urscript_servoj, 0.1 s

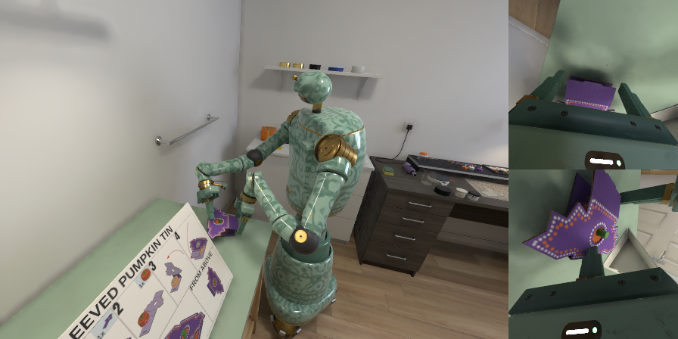R joints 57 -16 -31 46 87 -95 20, 519 161 56, -19 71 -68, -57 48 66, 0. L joints 38 39 -53 128 79 -126 108, 404 173 32, 27 1 -96, -1 100 0, 99. Torso joints 299. Base. Camera 468 942 657, -13 -89 -43, -99 11 7
servoj([1.0003, -0.2786, -0.5464, 0.8031, 1.5248, -1.6660, 0.3504]) # right
rq_move(255) # right
servoj([0.6708, 0.6867, -0.9269, 2.2314, 1.3790, -2.1988, 1.8842]) # left
rq_move(25) # left
set_torso([0.299])
set_base([0.000, 0.000, 0.0000])

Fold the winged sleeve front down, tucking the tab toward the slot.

servoj([0.9982, -0.2829, -0.5540, 0.7793, 1.5090, -1.6583, 0.3389]) # right
servoj([0.6784, 0.6824, -0.9309, 2.2259, 1.3883, -2.2100, 1.8904]) # left
rq_move(40) # left
set_base([0.000, 0.000, 0.0003])
